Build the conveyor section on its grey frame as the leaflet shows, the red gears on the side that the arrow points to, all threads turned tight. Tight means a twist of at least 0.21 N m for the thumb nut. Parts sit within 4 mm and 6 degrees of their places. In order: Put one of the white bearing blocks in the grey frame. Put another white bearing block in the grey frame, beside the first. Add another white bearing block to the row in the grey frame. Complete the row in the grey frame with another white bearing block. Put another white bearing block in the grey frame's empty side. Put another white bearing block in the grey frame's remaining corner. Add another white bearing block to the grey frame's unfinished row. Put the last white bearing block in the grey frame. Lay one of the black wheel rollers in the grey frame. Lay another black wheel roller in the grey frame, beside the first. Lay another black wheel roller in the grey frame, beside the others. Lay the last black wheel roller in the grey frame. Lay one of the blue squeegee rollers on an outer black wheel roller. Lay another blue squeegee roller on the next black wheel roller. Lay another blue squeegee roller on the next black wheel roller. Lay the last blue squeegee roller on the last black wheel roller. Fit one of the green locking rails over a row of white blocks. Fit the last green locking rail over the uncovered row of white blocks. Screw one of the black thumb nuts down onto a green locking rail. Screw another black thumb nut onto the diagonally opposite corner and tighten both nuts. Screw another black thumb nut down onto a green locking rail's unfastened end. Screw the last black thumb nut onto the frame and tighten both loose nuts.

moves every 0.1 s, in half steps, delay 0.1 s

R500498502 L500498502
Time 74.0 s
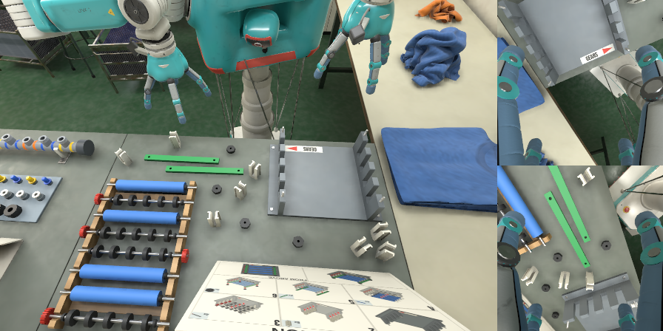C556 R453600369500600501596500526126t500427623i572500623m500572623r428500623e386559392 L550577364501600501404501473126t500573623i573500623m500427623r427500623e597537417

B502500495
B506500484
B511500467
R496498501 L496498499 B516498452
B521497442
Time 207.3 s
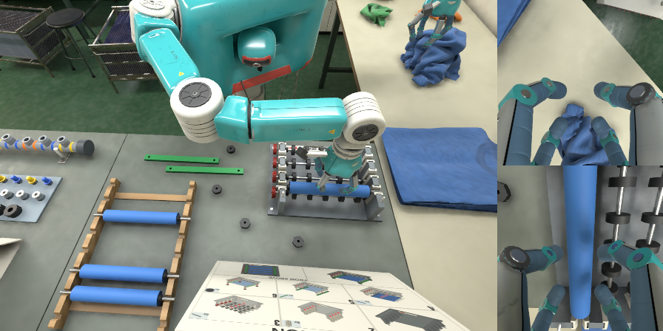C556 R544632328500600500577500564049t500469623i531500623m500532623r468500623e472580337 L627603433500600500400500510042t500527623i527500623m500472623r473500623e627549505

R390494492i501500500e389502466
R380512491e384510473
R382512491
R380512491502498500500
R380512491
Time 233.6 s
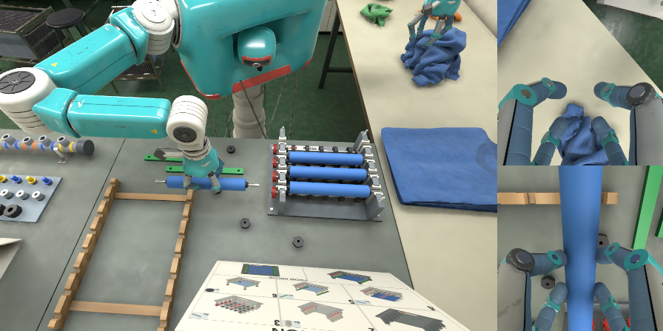C556 R471635334500600499576501565038t500475622i528500623m500527623r473500623e399575339 L626603433500600500400500510042t500527623i527500623m500472623r473500623e627549505

R607484560e616514458
R610482552500500498500
R611484549
R613482543
R616484541
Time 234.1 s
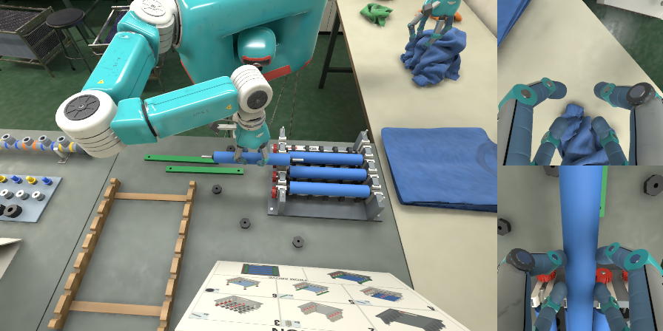C556 R500631349500600499576500565038t500475622i528500623m500527623r473500623e431580329 L627603433500600500400500510042t500527623i527500623m500472623r473500623e627549505

R616484537
R616484537
R614484539500502500500
R610486538
R599498533
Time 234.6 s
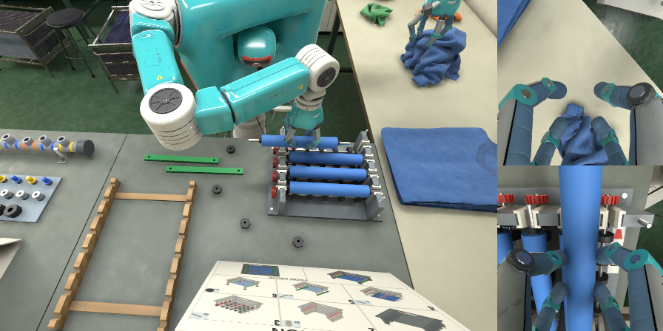C556 R532628360499600500576501565038t500475622i528500623m500527623r473500623e466579334 L627603433500600500400500510042t500527623i527500623m500472623r473500623e627549505

R580512524
R547526514
R518534504
R502522500
R500504500
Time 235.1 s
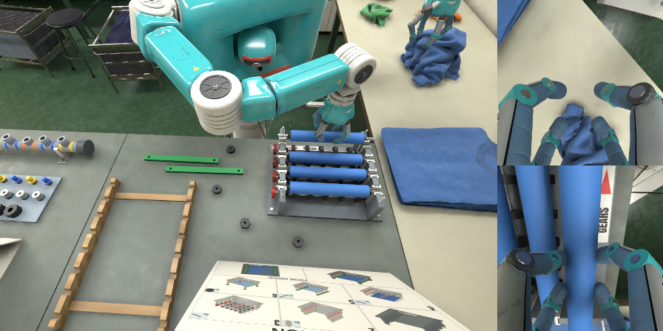C556 R550633365499600500577501564038t500475622i528500623m500527623r473500623e482582343 L627603433500600500400500510042t500527623i527500623m500472623r473500623e627549505

hold
hold
R498500504
R497504506
R497510506
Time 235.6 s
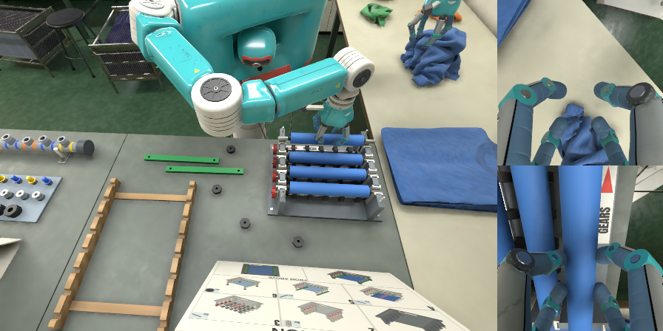C556 R550635365500600500577500564038t500475622i528500623m500527623r473500623e482582343 L627603433500600500400500510042t500527623i527500623m500472623r473500623e627549505

R498512504
R500512502
R500510502
R500510502
R500508500
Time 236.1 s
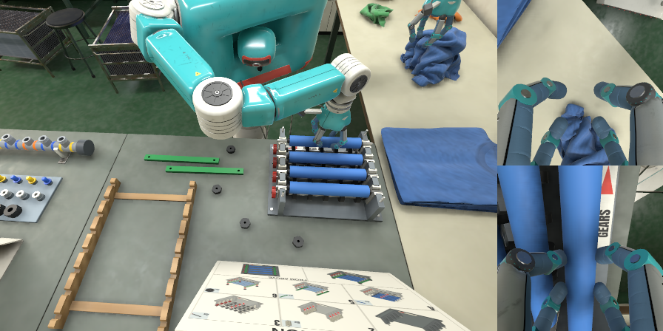C556 R550639366500600500577500564038t500475622i528500623m500527623r473500623e482585343 L627603433500600500400500510042t500527623i527500623m500472623r473500623e627549505

R500508500
R498506502
R498502502
hold
hold
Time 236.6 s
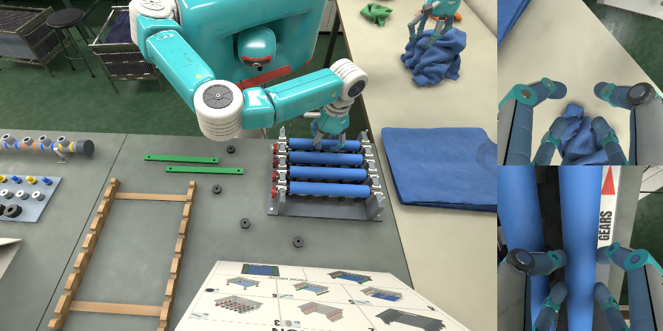C556 R550642366500600500577500564038t500475622i528500623m500527623r473500623e482586343 L627603433500600500400500510042t500527623i527500623m500472623r473500623e627549505

Ri469500484m500470484
Rt500513494i476500489m500477489r522500489
Rt500501499i492500497m500493497r507500497
R500492502t500493501i504500500m500504500r495500500
R500470502t500492501i506500500m500506500r494500500
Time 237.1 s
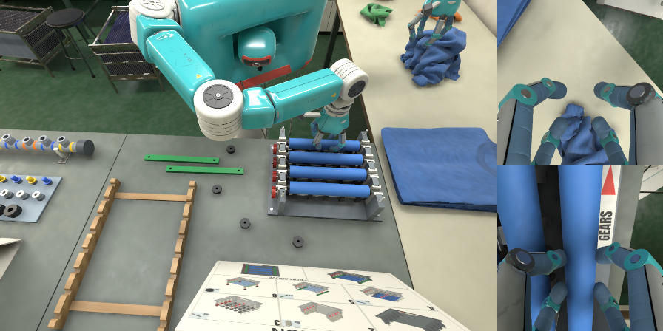C556 R550642366500600500577501564039t500475622i528500623m500528623r473500623e482586343 L627603433500600500400500510042t500527623i527500623m500472623r473500623e627549505

R498446502t500492502i507500501m500507501r493500501e501466496
R498426500t500496501i504500501m500504501r496500501
R500416502t500499500
R500422502t500501500
R498436502500500498500i499500500
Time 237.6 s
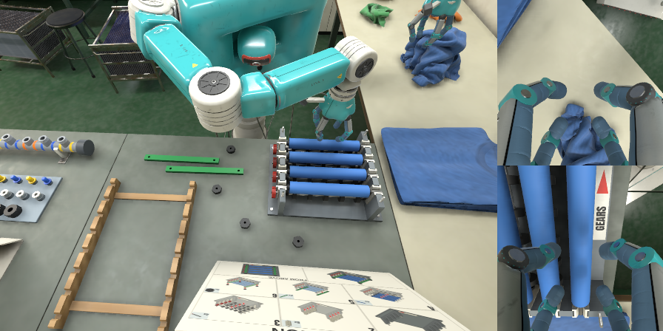C556 R550627366500600500577500564054t500466623i534500623m500534623r467500623e482578342 L626603433500600500400500510042t500527623i527500623m500472623r473500623e627548505

R498462502
hold
hold
hold
Rr501500500
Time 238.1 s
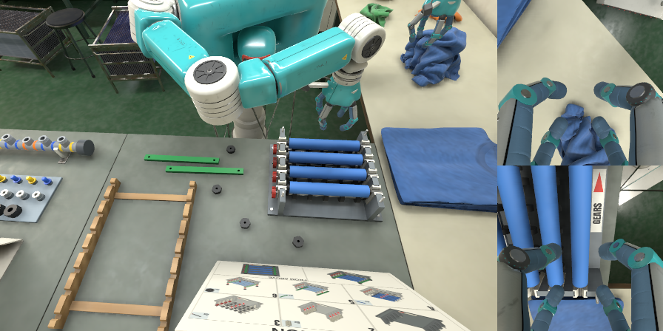C556 R550618366501600500577500564053t500467623i533500623m500534623r466500623e482573342 L627603433500600500400500510042t500527623i527500623m500472623r473500623e627548505

B499500495
B498500486
B498500475
R498496502 B498499464
L498498498 B497498456
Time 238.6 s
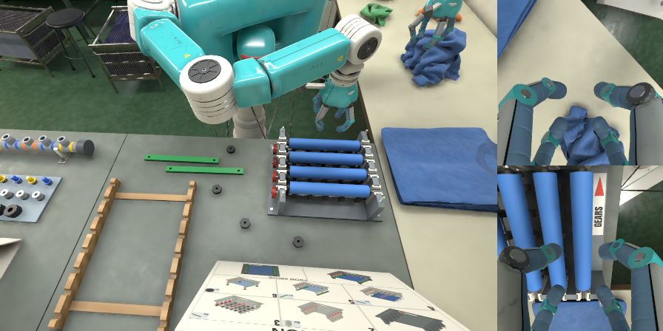C556 R547618365501600500579500562053t500467623i533500623m500534623r467500623e478573343 L626603429500600500401500514042t500527623i527500623m500472623r473500623e629548501

R498498498 B496497447
B496496439
B495494433
L500498498 B495493427
R500498500 B495491419
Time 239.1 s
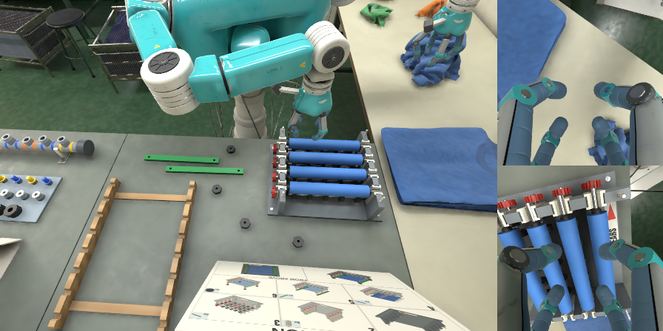C556 R531618359501600500589499546053t500467623i533500623m500534623r467500623e459573351 L621603407500600500405500532042t500527623i527500623m500472623r473500623e637548477

L498498498 B494489417
B492487416
B492484416
R500496502 B492481416
B491479418
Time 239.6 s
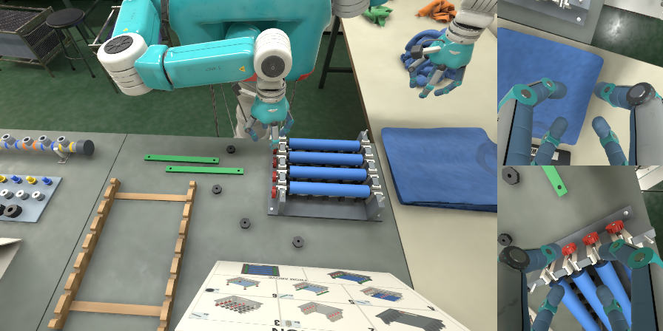C556 R505618354501600499598500518053t500467623i533500623m500534623r467500623e434573367 L605603375500600500418500558042t500527623i527500623m500472623r473500623e641548437

R500498502 B492477419
B493474422
B494472429
B496470432
B498468441
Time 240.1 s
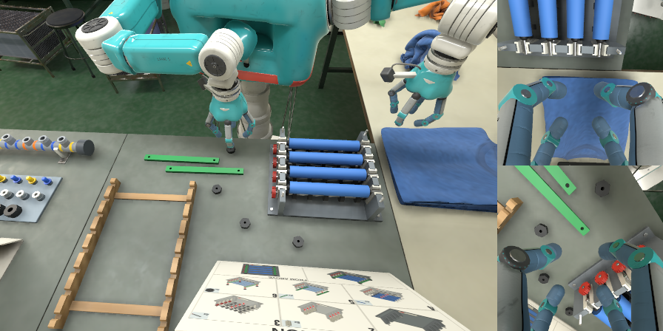C556 R483618357501600499600499494053t500467623i533500623m500534623r467500623e417573387 L585603352500600500435500576042t500527623i527500623m500472623r473500623e635548404

B499467453
B501466460
L501498504 B503464471
L498498500 B504463488
R502498500
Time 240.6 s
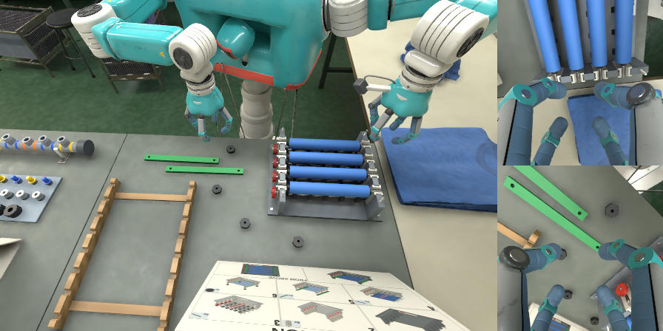C556 R470618361500600499598499479053t500467623i533500623m500534623r467500623e410573400 L570603342500600500447500585042t500527623i527500623m500472623r473500623e627548385

L505496507
R504496502
L500498500
hold
hold
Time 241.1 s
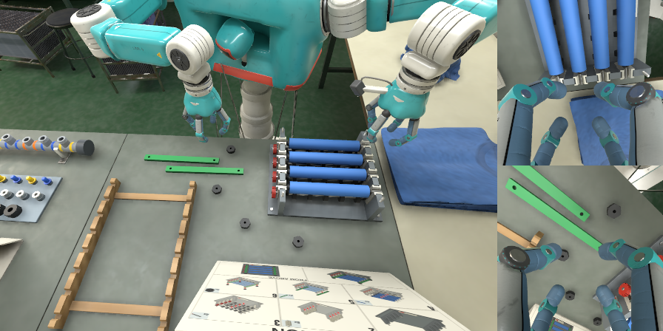C556 R470619361500600499598499479053t500467623i533500623m500534623r467500623e410573400 L570603341500600500447500585042t500527623i527500623m500472623r473500623e627548385

hold
hold
hold
R475494521t500505500i495500500m500495500r505500500 L471508506t500498500i498500500m500502500r502500500 B500500500
R448490542t500506500i494500500m500494500 L438520512t500497499i496500499m500503499r504500499
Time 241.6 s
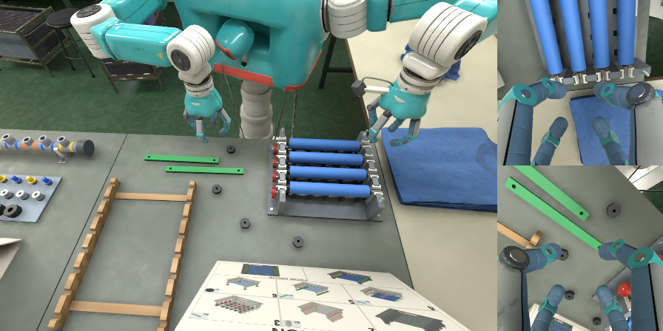C556 R470618360500600499598500479053t500467623i533500623m500534623r467500623e410573400 L570603341500600500447500585042t500527623i527500623m500472623r473500623e627548385

R422486559t500503500i498500500m500497500r502500500 L411530519500498500500t500498500i499500500m500502500r502500500
R415484564t500507498i490500497m500490497r510500497 L399538517500494500500t500498499i497500499m500503499r503500499
R408482569t500501500i499500500m500498500r502500500 L393540520502494502500t500497500i495500499m500504500r504500499
R401480578e401478576 L386540526500496502500t500500501i499500500m500500501r501500500
R399482580e404464588 L382540521500496500500t500498499i496500499m500503499r504500499e402534403
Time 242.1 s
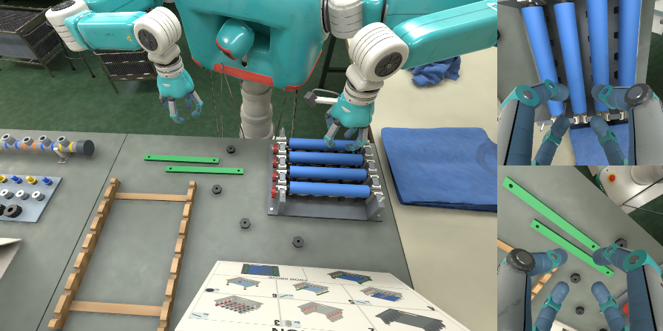C556 R450615376501600499598499479036t500475622i525500622m500525622r475500622e388574412 L547613345500600500444500583035t500524622i523500622m500476622r477500622e616554365

R397484578e415474600 L381542519500494500500t500502501i503500501m500498501r497500501e386530413
R400484576r499500500e424486605 L383542519500494502500
R401482576e431484616 L384542523500496502500t500502501
R401480576e444482624 L386542522500496502500
R401482578 L384542521500496502500
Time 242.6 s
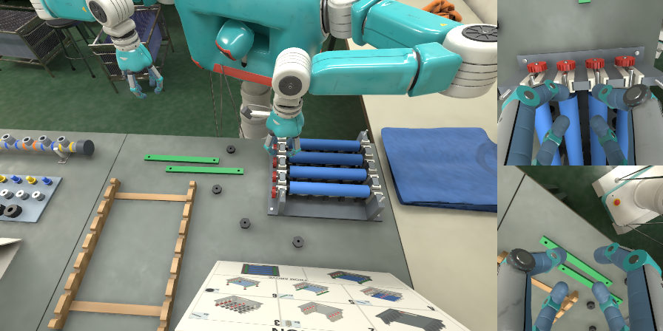C556 R422611396501600499598499479040t500473623i527500623m500527623r473500623e364567440 L514625350501600500441500580036t500525623i524500623m500475623r476500623e585563342

R401484578 L384544521500496500500
R400482576 L384540521500494500500
R400482576 L386540522500494502500
R401482578502500502500 L389540520500496502500
R406482575 L399538517500496502500
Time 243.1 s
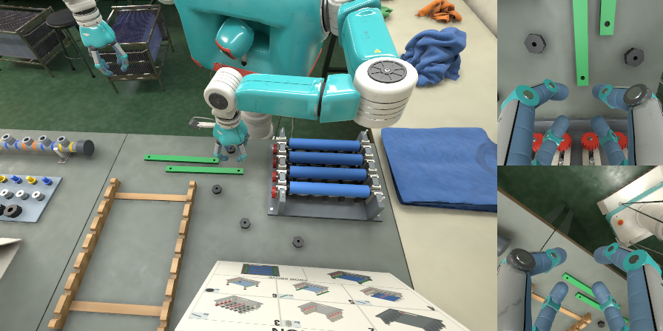C556 R394607417501600499598499479040t500473623i527500623m500527623r473500623e357559480 L482637355501600500437500577037t500525623i524500623m500475623r475500623e551574337

R412484569 L411532515
R426486557 L432524513498498502500
R444488545 L450516510
R468492526 L473506505
hold
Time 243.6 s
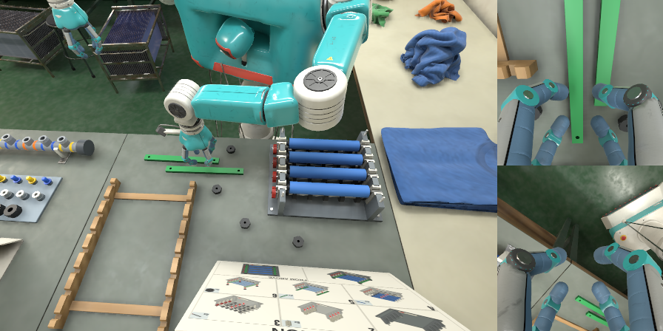C556 R373604434500600499598500479040t500473623i527500623m500527623r473500623e369546506 L460646358500600500435500576037t500525623i524500623m500475623r475500623e529580344

hold
hold
hold
L509518495
L516538488502498500500
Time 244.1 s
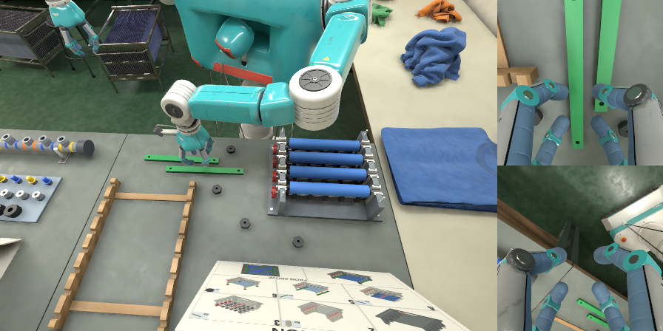C556 R371603435500600499598500479040t500473623i527500623m500527623r473500623e370545508 L459646358500600500435500576037t500525623i524500623m500475623r475500623e528581344

L513550492
L506552499
L500542502
L500524502
hold
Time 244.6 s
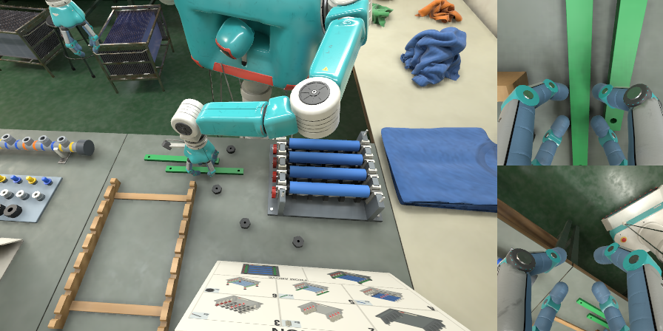C556 R371604435500600500598500479040t500473623i527500623m500527623r473500623e369545507 L461659357500600501434499575037t500525623i524500623m500475623r475500623e530588344

L502500500
hold
hold
Lt500496500i496500500m500504500r503500500
Lt500495500m500505500r504500500
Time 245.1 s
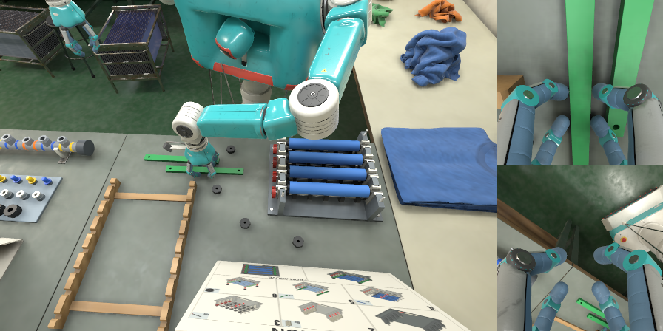C556 R371603435500600499598500479040t500473623i527500623m500527623r473500623e370545508 L461660357500600501434499575037t500525623i524500623m500475623r475500623e530588344

R500498500 Lt500495500i496500500m500505500
Lt500499500i501500500m500505500r504500500
Lt500497499i496500499m500504499r503500499
Lt500491496i488500495m500511495r510500496
Lt500486494i481500492m500518491r517500492
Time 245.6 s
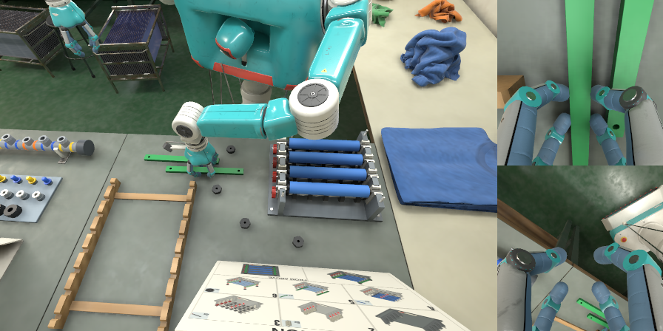C556 R371604435500600500598500479040t500473623i527500623m500527623r473500623e369545507 L461660357500600501434499575030t500522624i523500623m500478624r478500623e530588344

Lt500486493i480500490m500520490r519500491
L502492502i482500491
L502466502m500518491
L500436500r517500492
L500408500
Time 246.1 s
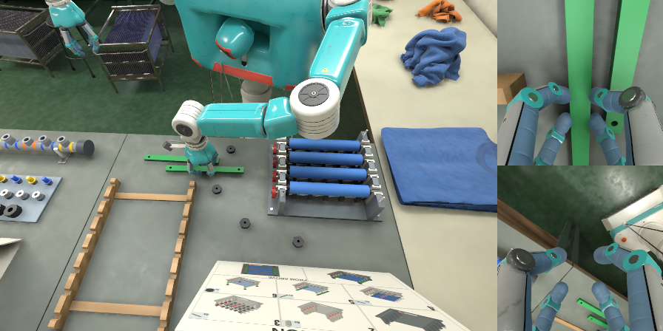C556 R371604435500600500598500479040t500473623i527500623m500527623r473500623e369545507 L461657357500600501434499575026t500520623i520500622m500480623r480500622e530587344

L502392502
L512386502500498500500
L530394500500492498500
L568430493500478498500
L602468487500462500500
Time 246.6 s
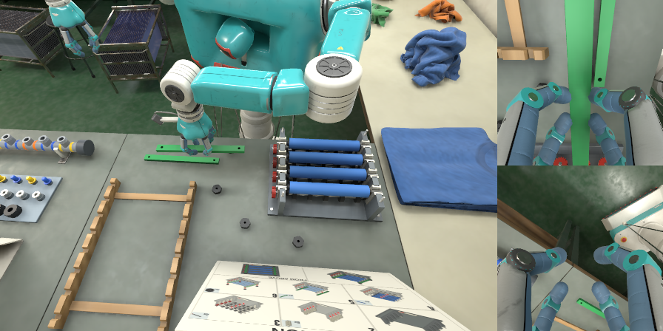C556 R371604435500600500598500479040t500473623i527500623m500527623r473500623e369545507 L464630357500600500432500574026t500520623i520500622m500480623r480500622e535572341

L621490485500452500500
L623498488500448500500
L623502488502448500500
L621502487502448498500
L623502488500448498500
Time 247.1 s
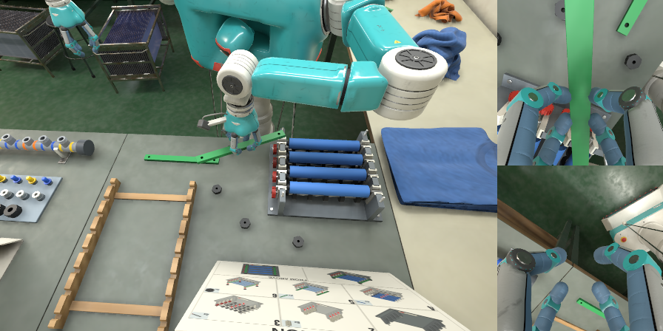C556 R371604435500600500598500479040t500473623i527500623m500527623r473500623e369545507 L496627353499600500408499538026t500520623i520500622m500480623r480500622e566568337

L621500487500448500500e626482536
Re500504500 L623500486500446500500e624474552
L623502486500448498500
L621502487502448498500
L621498485500448500500
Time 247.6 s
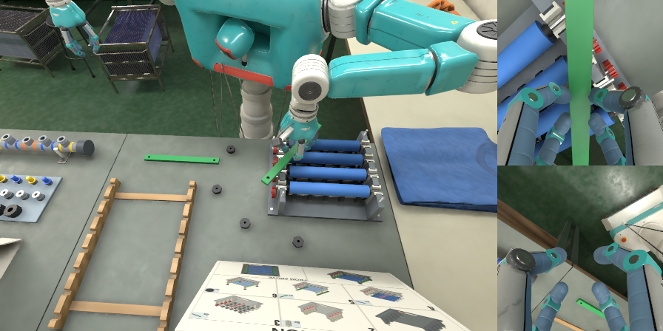C556 R371604435500600500598500479040t500473623i527500623m500527623r473500623e369546507 L529628350500600500401500488026t500520623i520500622m500480623r480500622e600563349

L623500486500448500500
L619502485500450500500
L609500486500458500500
L594500488500468498500
L571500493500480498500
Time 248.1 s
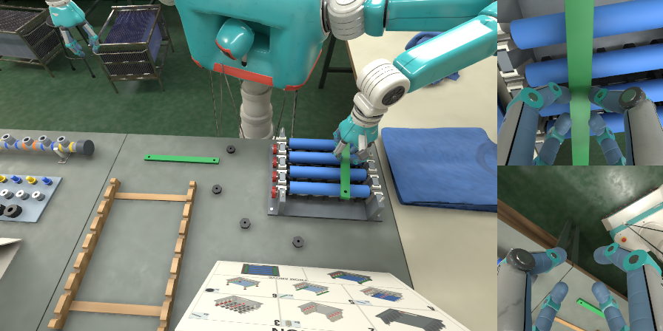C556 R371603435500600500598500479040t500473623i527500623m500527623r473500623e369546507 L561629346499600500417499444026t500520623i520500622m500480623r480500622e624553375

L551498494498490500500
L529498498
hold
hold
hold
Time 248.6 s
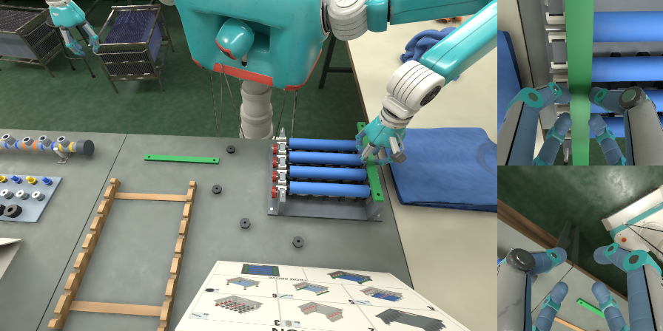C556 R371604435500600499598500479040t500473623i527500623m500527623r473500623e369546507 L573629345499600499423499436026t500520623i520500622m500480623r480500622e628549385

L500496500
L502496500
L516500504
L529504508500498498500
L529504508
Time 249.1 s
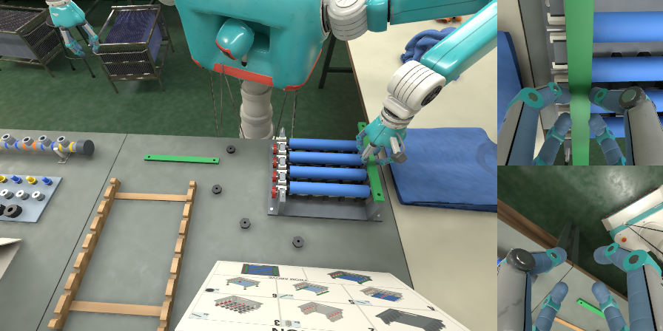C556 R371604435500600500598500479040t500473623i527500623m500527623r473500623e369546508 L574629345500600499423499437026t500520623i520500622m500480623r480500622e628549386

L520504503
L510504499
L504504501
L500504500
L500504500
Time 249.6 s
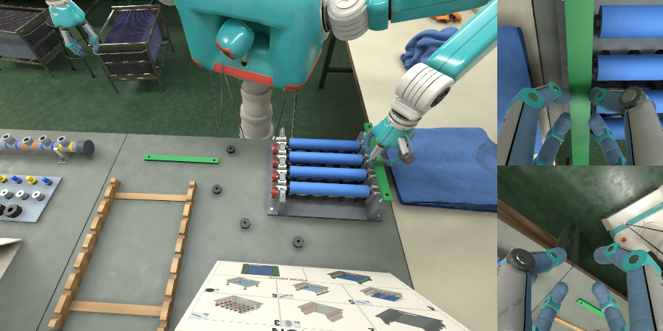C556 R371604435500600499598500479040t500473623i527500623m500527623r473500623e369546508 L579631346500600499423500436026t500520623i520500622m500480623r480500622e629548389

L500506500
L500510502
L500512502
L500516502
L500518500
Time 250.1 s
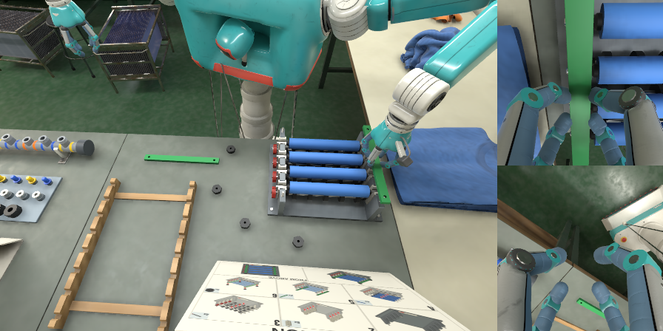C556 R371604435500600499598500479040t500473623i527500623m500527623r473500623e369546508 L579634346500600499423500436026t500520623i520500622m500480623r480500622e628548387

L500516502
L502508502
hold
hold
L500498500
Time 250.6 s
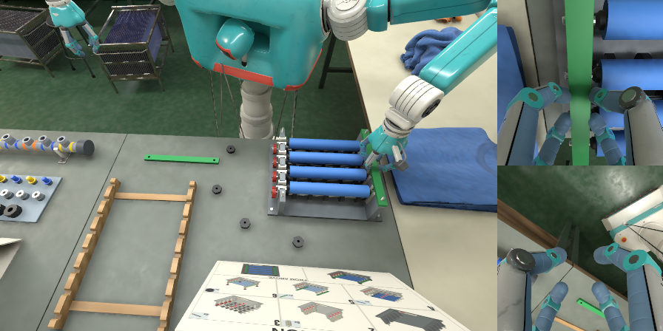C556 R371604435500600499598500479040t500473623i527500623m500527623r473500623e369546508 L579638346501600499423500436026t500520623i520500622m500480623r480500622e628549386

hold
hold
L498500498
hold
hold
